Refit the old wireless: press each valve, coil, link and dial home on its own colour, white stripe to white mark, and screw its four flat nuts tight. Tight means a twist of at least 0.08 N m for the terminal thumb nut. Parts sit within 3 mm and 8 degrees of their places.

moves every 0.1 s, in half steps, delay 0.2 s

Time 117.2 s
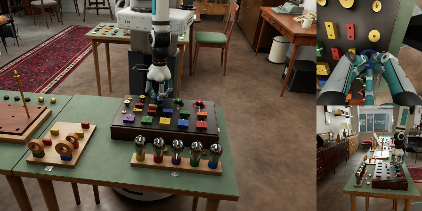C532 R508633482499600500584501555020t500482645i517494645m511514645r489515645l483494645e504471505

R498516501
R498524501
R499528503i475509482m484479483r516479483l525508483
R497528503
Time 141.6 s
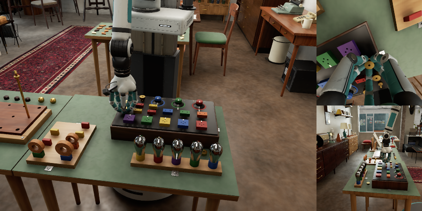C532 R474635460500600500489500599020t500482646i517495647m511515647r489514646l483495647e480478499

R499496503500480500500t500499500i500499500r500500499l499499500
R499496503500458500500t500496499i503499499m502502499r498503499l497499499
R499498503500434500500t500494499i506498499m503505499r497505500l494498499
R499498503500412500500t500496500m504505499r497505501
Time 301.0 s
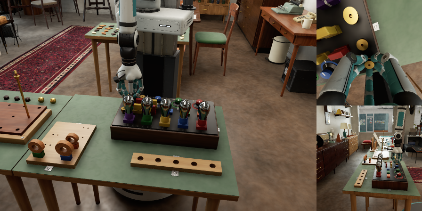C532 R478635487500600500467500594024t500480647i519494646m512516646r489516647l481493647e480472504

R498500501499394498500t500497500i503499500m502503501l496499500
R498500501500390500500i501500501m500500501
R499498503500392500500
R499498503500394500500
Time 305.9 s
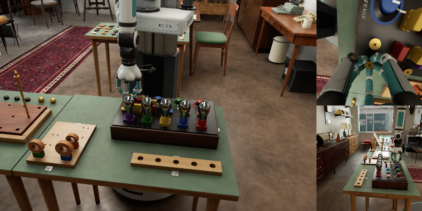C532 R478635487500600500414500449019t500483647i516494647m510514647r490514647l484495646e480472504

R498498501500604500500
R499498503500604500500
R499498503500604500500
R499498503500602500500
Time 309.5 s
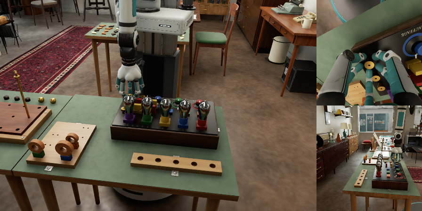C532 R478635487500600500529500404034t500475646i524492646m514520646r485520646l477493646e480472504

R499498503500396500500
R499498503499398498500
R499498503499396498500
R499498503500392500500
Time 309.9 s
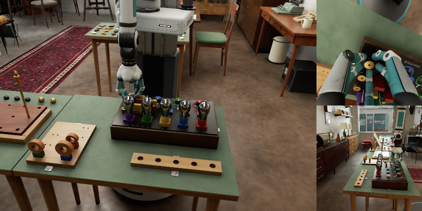C532 R478635487500600500588500452034t500475646i524492646m514520646r485520646l477493646e480472504

R499498503500394500500
R499498503500400500500
R498498501500432500500
R499500503499472498500
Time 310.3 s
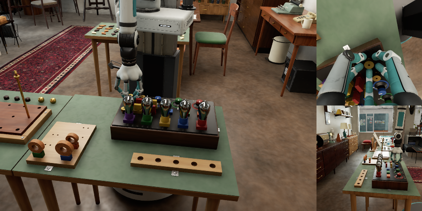C532 R478635487500600500596500528034t500475646i524492646m514520646r485520646l477493646e480472504

R499500503
hold
hold
R499498503498504501500
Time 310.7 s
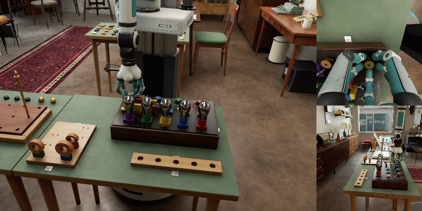C532 R478636487500600500588499548034t500475646i524492646m514520646r485520646l477493646e480472504

R499498503498510501500t500504500i496501500m498497500r502497500l503501500
R499498503500528500500t500507500i493502500m495494500r504494500l507502500
R498498501500546500500t500510500i490503500m494491500r506491500l510503500
R498498501500572500500t500502499i497501499m498497499r502497499l503501499
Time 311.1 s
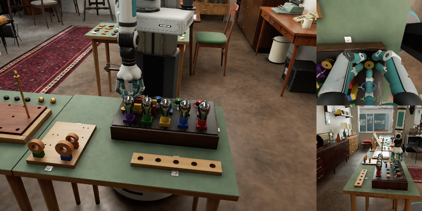C532 R478635487500600500591500542031t500477646i522493647m514519647r486519646l478493646e480472504

R499498503500594500500t500506496i490503494m494492494r506492494l509503494
R499500503500604500500t500512492i482506488m488485487r511486488l517505488
R499498503500606500500t500516491i478508486m486481485r513482486l522506486
R499496503500606500500i480508487m487482487r512484488
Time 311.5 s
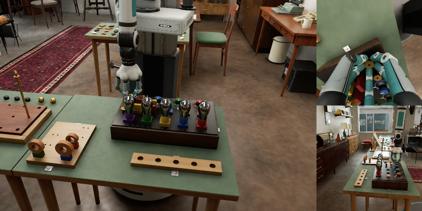C532 R478636487500600500599500485021t500481646i517494646m511515646r489515646l482495646e480473504

R499496503500604500500t500514492m487483487l520506488
R499496503500604500500r512484488l520505488
R499496503500606500500
R499496503500606500500
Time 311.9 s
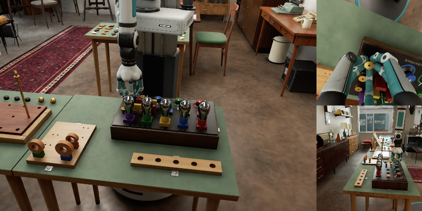C532 R478636487500600500560500420019t500483645i517494645m510514645r490514645l483495645e480473504

R499496503500606500500
R499496503500606500500
R499496503500606500500
R499496503500606500500
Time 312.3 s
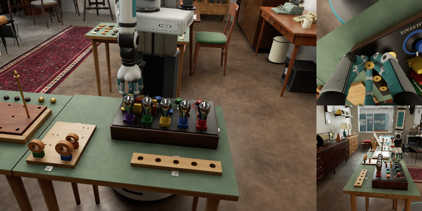C532 R478636487500600500484500401019t500483645i517494645m510515645r490514645l483495645e480473504

R499496503500606500500
R499496503500604500500
R499496503500604500500
R499496503500606500500m488482486
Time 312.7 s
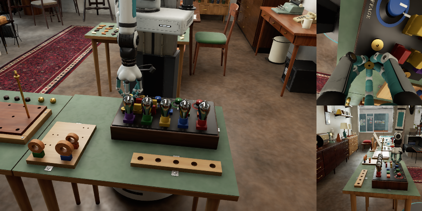C532 R478636487500600500419500442019t500483645i517494645m510515645r490514645l484495645e480473504

R499496503500606500500
R499496503500606500500
R499496503500606500500
R499496503500604500500
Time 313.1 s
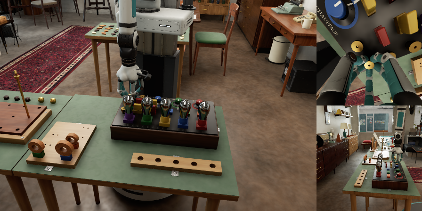C532 R478636487500600500401500517019t500483645i517494645m510514645r490514645l484495645e480473504

R499496503500604500500
R499496503500606500500
R499496503501606502500
R499496503501602502500
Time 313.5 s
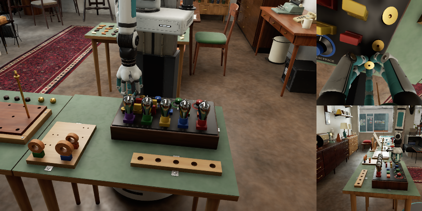C532 R478636487501600500442500582019t500483645i517494645m510514645r490514645l484495645e480473504

R499496503500574500500
R499496503500532500500
hold
hold
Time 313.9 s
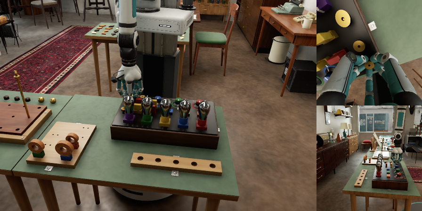C532 R478636487500600500499500600019t500482645i517494645m510514645r490514645l483495645e480473504

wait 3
R499494503
hold
Ri480509487m488482487r511484489l520504488
hold
hold
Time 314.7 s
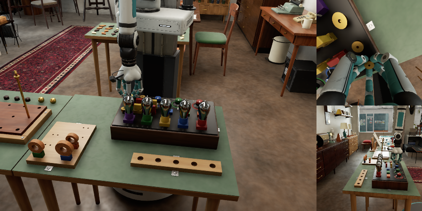C532 R478636487500600500500500600019t500483645i517494645m510514645r490514645l484495645e480473504

R499494503498498501500t500509496i487505493m493489493r507491494l513503493
R499494503498496501500t500502499i498501499m499498499r501498499l502501499
R499494503500496500500t500499500i500499500m501500500r500501500l499500500
R499496503500492500500i501500500
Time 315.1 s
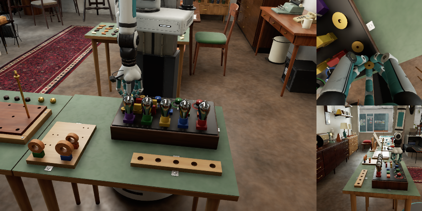C532 R478636487500600500499500600019t500482646i517494646m510514646r489514645l483494645e480472504

R499496503500480500500t500499499i500500499m500500499r500501499l500500499
R499496503500462500500i501500499m500500499r500501499l500500499
R499498503500434500500t500498499i502499499m501502499r499502499l498500499
R499498503500408500500r499502500
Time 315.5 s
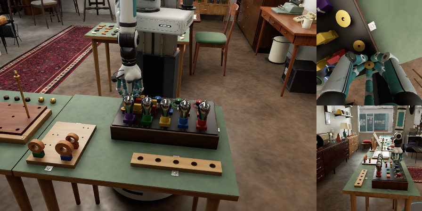C532 R478635487500600500487500599023t500480646i519494646m511516646r488515645l482494646e480472504

R499498503500398500500l498500500
R498498501500396500500t500499501m501502501l498499501
R498500501499396498500t500498501i502500501m502502501r499502501l498499501
R499500503501396497500l498499501
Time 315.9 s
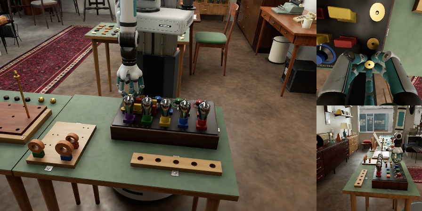C532 R478635487499600500428500569027t500478645i521493645m512517645r487517645l480494645e480472504

R499498503502392499500t500498501r499502501l498499501
R499498503500390500500m501501501
R499498503500394500500r499501501
R499498503500396500500i501499500
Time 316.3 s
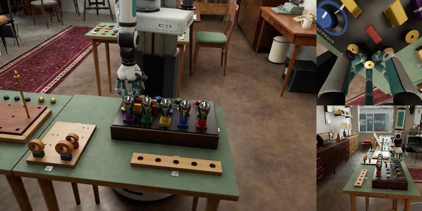C532 R478635487500600500400500498031t500476646i522493646m514519646r486519646l478493646e480472504

R498498501499394498500
R498498501499396498500
R499498503500392500500
R499498503500392500500
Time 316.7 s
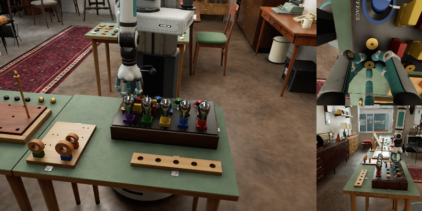C532 R478635487500600500429500429033t500476646i523492646m514520647r486520647l477492646e480472504

R499500503500394500500
R498500501500396500500
R499498503500396500500
R499498503500396500500
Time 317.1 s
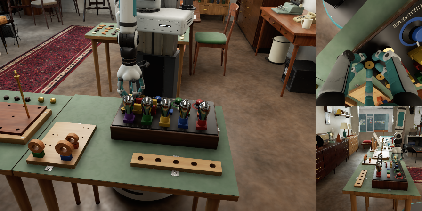C532 R478635487500600500502500400033t500476647i523492646m514520647r486520647l477492646e480472504

R499498503499396498500
R499498503499396498500
R498498501500392500500
R498498501500392500500
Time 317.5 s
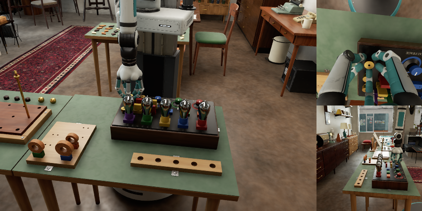C532 R478635487500600500570500429033t500476647i523492646m514520647r486520647l477492646e480472504

R499498503500394500500
R499498503500396500500
R499498503500396500500
R499498503500394500500
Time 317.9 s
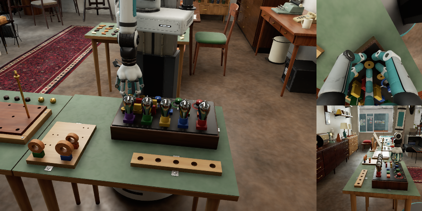C532 R478635487500600500600500502033t500476647i523492646m514520647r486520647l477492646e480472504

R499498503500394500500
R499500503499404498500
R498500501499440498500
R498498501500478500500
